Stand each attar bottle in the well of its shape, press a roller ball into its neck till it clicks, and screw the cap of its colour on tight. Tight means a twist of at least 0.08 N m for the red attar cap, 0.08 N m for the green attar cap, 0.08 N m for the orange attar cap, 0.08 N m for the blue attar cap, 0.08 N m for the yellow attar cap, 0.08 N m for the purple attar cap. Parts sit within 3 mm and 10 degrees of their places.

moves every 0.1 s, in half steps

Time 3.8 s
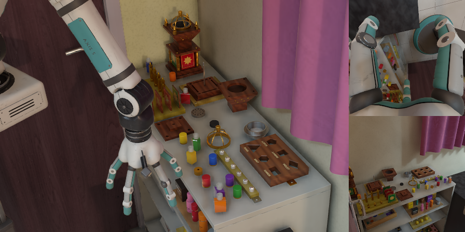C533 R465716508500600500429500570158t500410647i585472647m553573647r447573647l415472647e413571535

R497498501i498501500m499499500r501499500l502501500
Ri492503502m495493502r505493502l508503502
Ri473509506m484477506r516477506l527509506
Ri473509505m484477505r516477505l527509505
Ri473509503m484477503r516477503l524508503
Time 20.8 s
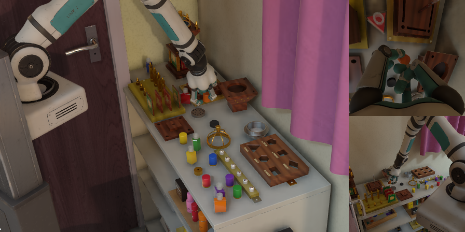C533 R511759677519589543591501458022t500481646i479507588m490487612r487516646l461487646e448618627

R522532415501514498500
R516524438501510498500
R509514461501506498500
R504506482
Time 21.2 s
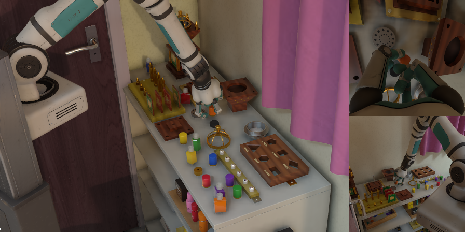C533 R515764665522588542588501452022t500481646i479507588m490487612r487516646l461487646e453620621

R500500494
R498498499
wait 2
R498500499
R497502501501500498500
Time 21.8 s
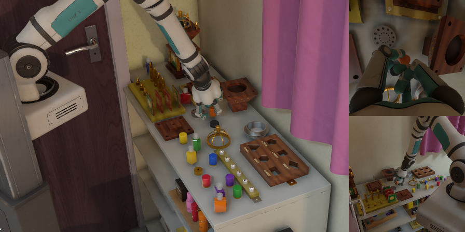C533 R515764665522588542588501452022t500481646i479507588m490487612r487516646l461487646e453620621

R496504501499500497500
R496508501497500497500
R496510501499500497500
R498510499
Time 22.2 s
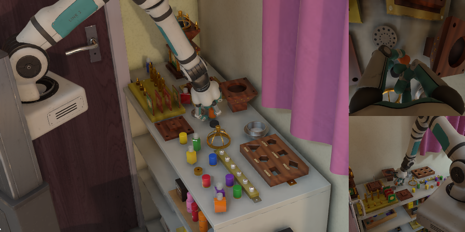C533 R514766665524588541588499452022t500481646i479507588m490487612r487516646l461487646e453621622

R498506499
R500502500
hold
hold
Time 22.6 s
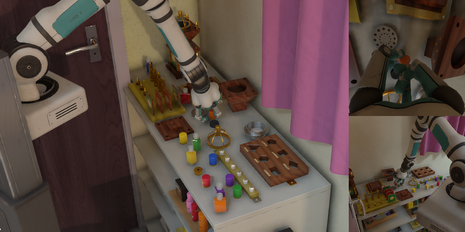C533 R514767665524588541588499452022t500480646i479507588m490487612r488516646l461487646e454622622

hold
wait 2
R496500499
hold
hold
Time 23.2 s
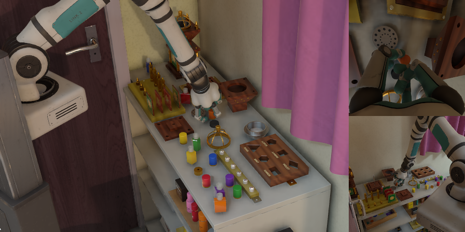C533 R514767665524588541588499452021t500480646i479507588m490487612r488516646l461487646e454622622

hold
Rt500492499r497504499
Rt500493498
Rt500493498
R500498500t500496501r496505501
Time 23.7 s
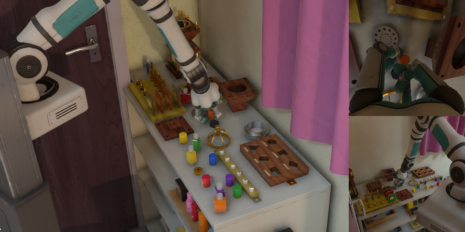C533 R514767665524588541588499452029t500474644i479507588m490487612r486519645l461487646e454622622

Rt500498502r497504501
R498498499t500499502r498503501
Rt500500501
Rt500500501
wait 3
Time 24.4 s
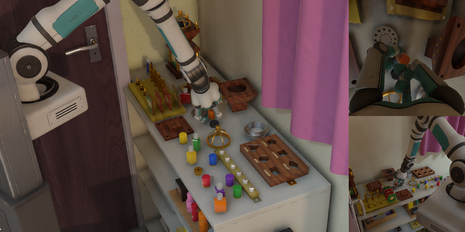C533 R514767665524588541588499452033t500471647i479507588m490487612r483523646l461487646e454622622

R497484497497506501500
R495472496496510507500
R494466500492514510500
R492468506492516510500
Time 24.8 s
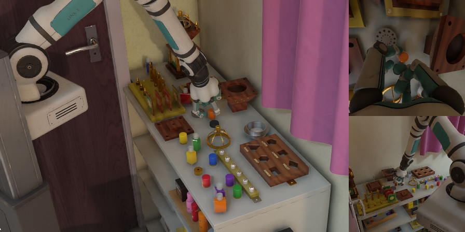C533 R513762665522591535584501445033t500471647i479507588m490487612r483523646l461487646e451619623

R491468509492518510500
R488470511492518510500
R485474518492520510500
R482480523494524513500
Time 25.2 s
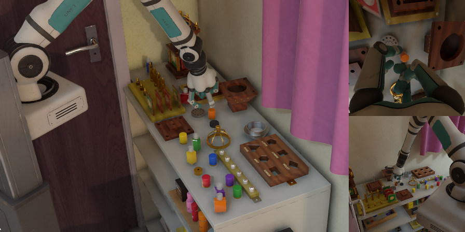C533 R510756669520594527575504434033t500471647i479507588m490487612r483523646l461487646e446614625

R480482527494524513500
R480482529494524513500
R475482536494528513500
R468482544493534515500
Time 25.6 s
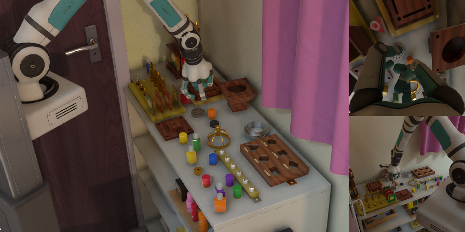C533 R505753676515597519560507420033t500471647i479507588m490487612r483523646l461487646e442612630

R465484549493538515500
R459484560494544517500
R449482570497550522500
R443482576498554525500
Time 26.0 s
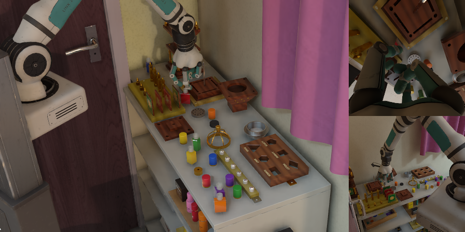C533 R495750690506599512528510405033t500471647i479507588m490487612r483523646l461487646e438613638

R441482577500556525500
R441482575503556524500
R444484574507556523500
R444484574509556524500
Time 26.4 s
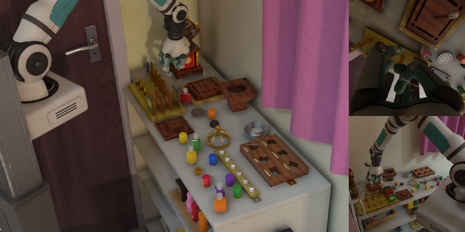C533 R482746707494599514485513402033t500471647i479507588m490487612r483523646l461487646e434615644

R442484573511554523500
R442486573514554522500
R444490574515554520500
R445496577518554516500
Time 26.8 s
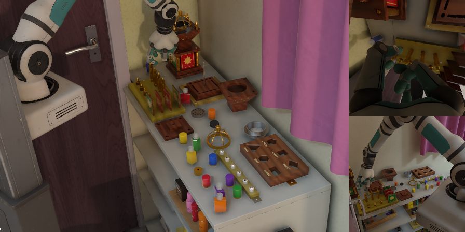C533 R470744724487595528445516418033t500471647i479507588m490487612r483523646l461487646e430615649

R445500577518556515500
R447508577519556513500
R450516580522554511500
R456522582520550509500
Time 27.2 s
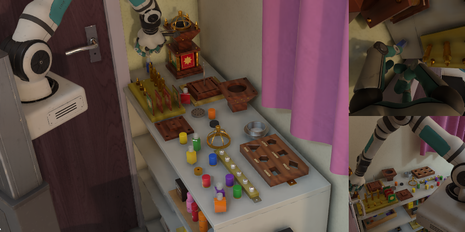C533 R459747743494589545416519450033t500471647i479507588m490487612r483523646l461487646e424617655

R465522579516544508500
R477518564513530504500
R488512542509518503500
R497504520
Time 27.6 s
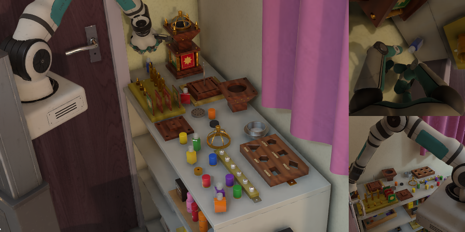C533 R454751756500585552407519470033t500471647i479507588m490487612r483523646l461487646e420622661

R501498504
hold
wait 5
R501496496
hold
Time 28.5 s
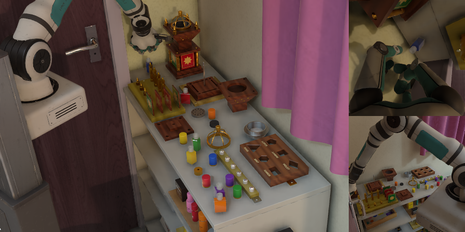C533 R454751756500585552407519470033t500471647i479507588m490487612r483523646l461487646e420623662

hold
R499504496
R499510497
R499520497
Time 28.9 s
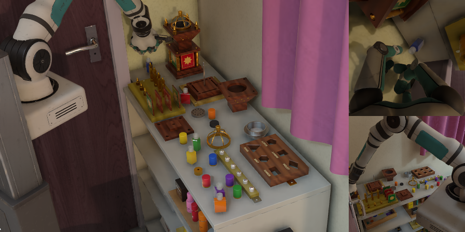C533 R454752756500585552407519469033t500471647i479507588m490487612r483523646l461487646e420623662

R499526497502502501500
R499530497
R499530497
R499524497
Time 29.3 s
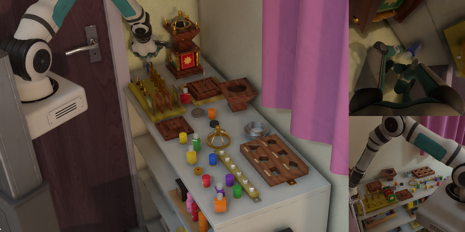C533 R454758756501585553406519470033t500471647i479507588m490487612r483523646l461487646e421628664

R499514496
R501504496501500498500
hold
hold
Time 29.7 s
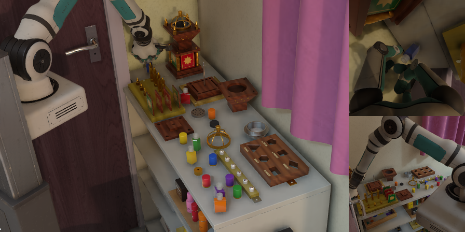C533 R454761756501585553407520470033t500471647i479507588m490487612r483523646l461487646e422629665

Rt500510500r504495500
Rt500509502r504495501
Rt500510500r504495500
Rt500508499r504495500
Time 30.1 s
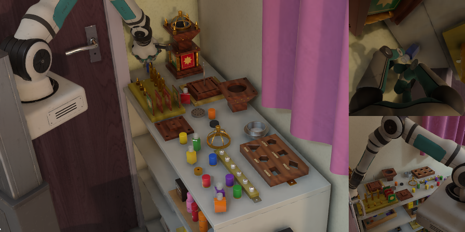C533 R454760756501585553407520470024t500480648i479507588m490487612r486519647l461487646e422629665

Rr504495500
Rr504495500
Rt500501500r503495500
R499498497r503495499
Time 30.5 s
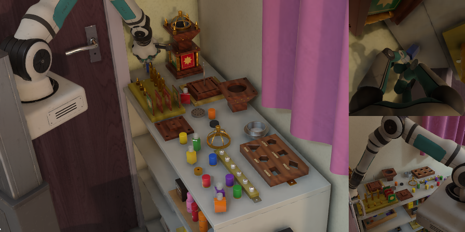C533 R454760756501585553407520470016t500485647i479507588m490487612r490514647l461487646e422629665

Rt500502499r505494498
Rt500504498r506493497
Rt500505497r506492497
Rt500507496r505492496
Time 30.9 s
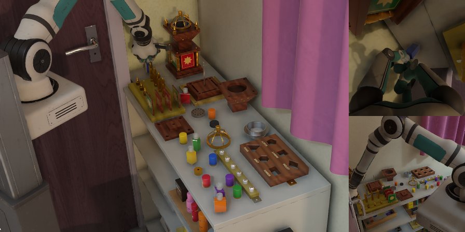C533 R454760756501585553407520470015t500485647i479507588m490487612r492512648l461487646e421629665

Rt500508495r504492495
hold
hold
hold
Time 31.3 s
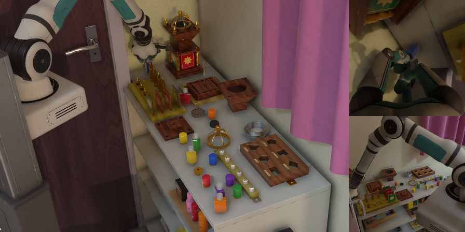C533 R454760756501585553407520470014t500486646i479507588m490487612r492512647l461487646e422629665

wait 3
R501496498
R501494498
R499490496
R499486496
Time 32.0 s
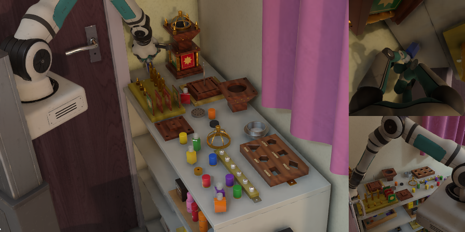C533 R454760756501585553407520470014t500486646i479507588m490487612r493513647l461487646e421629665

R499480497
R499476496
R501476492500498500500
R505478485500494500500
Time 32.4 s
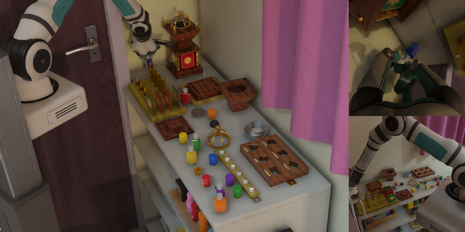C533 R454755755501585553407520470014t500486646i479507588m490487612r493513647l461487646e421626663

R515474463501484496500
R525468439500472494500
R539464422500458494500
R549464415498446493500
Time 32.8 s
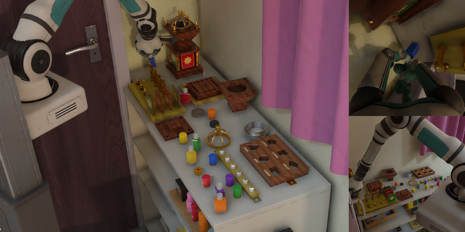C533 R459749744494585553416524452014t500486646i479507588m490487612r493513647l461487646e425619656

R556468415497442495500
R556472420495440496500
R556478422495440496500
R553482423495440496500
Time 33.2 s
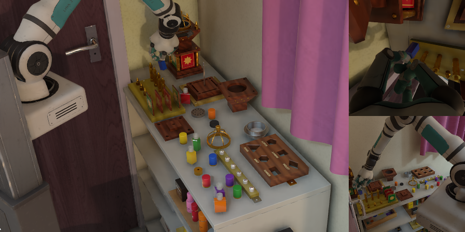C533 R471744727476587544445525420014t500486646i479507588m490487612r493513647l461487646e434618647

R551486424493440496500
R549486428493440496500
R549488428493440496500
R549492428496440494500
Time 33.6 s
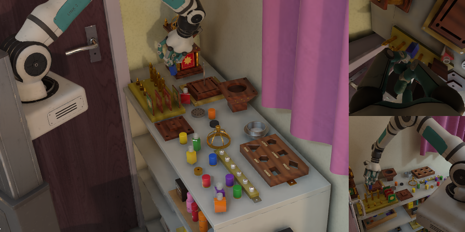C533 R481741710463589525487522403014t500486646i479507588m490487612r493513647l461487646e442623643

R549492428496440494500
R547494427496440494500
R547496429496440494500
R547500429498440493500
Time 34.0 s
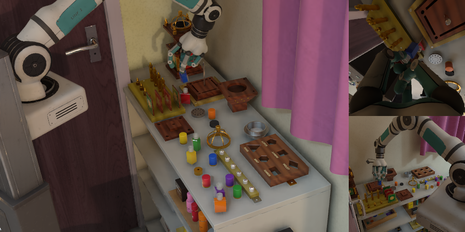C533 R492740694460591505532519407014t500486646i479507588m490487612r493513647l461487646e447628641

R547502429498440493500
R547502429499440496500
R548504432499440496500
R549506430499440496500
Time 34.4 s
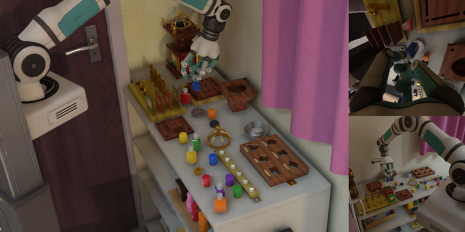C533 R503741679465593488570517430014t500486646i479507588m490487612r493513647l461487646e451631639

R549506430499440497500
R548506432498440499500
R550508432496440501500
R550508432496440501500
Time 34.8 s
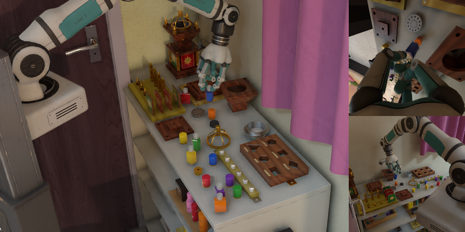C533 R514743663475593473593516468014t500486646i479507588m490487612r493513647l461487646e454634636

R550508432496440501500
R552506433496440501500
R553508435494440500500
R553508435492440499500
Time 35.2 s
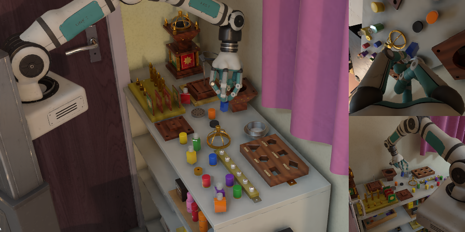C533 R525745650487592462598517506014t500486646i479507588m490487612r493513647l461487646e456635633

R551508435492440499500
R552506437492440497500
R553506435492440497500
R553508435492440497500
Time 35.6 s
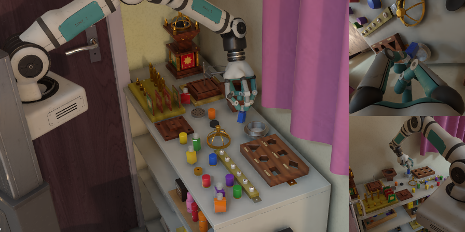C533 R539747635508589455584518552014t500486646i479507588m490487612r493513647l461487646e457633628

R553510435493440496500
R552510437494440494500
R550512439496444494500
R544514443496450494500
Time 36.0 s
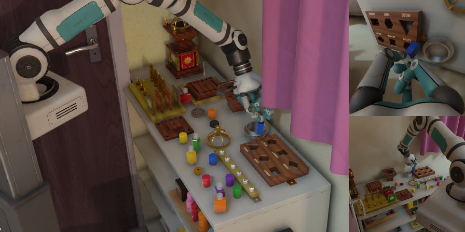C533 R551750621530586459554520582014t500486646i479507588m490487612r493513647l461487646e459630621

R532510460497462495500
R518506477499476496500
R508502490
R501498496
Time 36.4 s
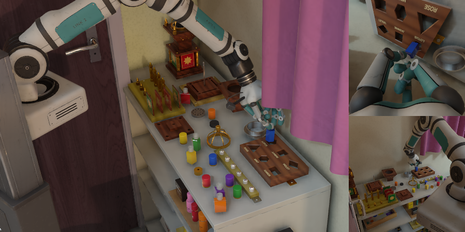C533 R557752615540585465537520591014t500486646i479507588m490487612r493513647l461487646e460630617

R498496499500500500500
hold
hold
hold
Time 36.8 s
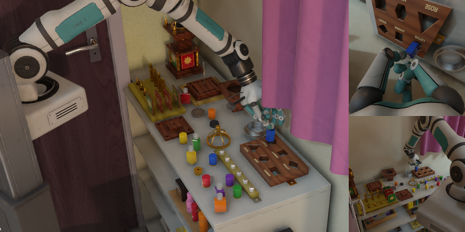C533 R557752615540585465537520591014t500486646i479507588m490487612r493513647l461487646e460629617

hold
R496498501
hold
hold
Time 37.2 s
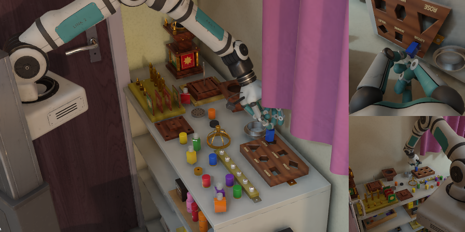C533 R556752615540585465537520591014t500486646i479507588m490487612r493513647l461487646e460629617

hold
R497498501501502498500
R497498501503506497500
R498498499504510493500
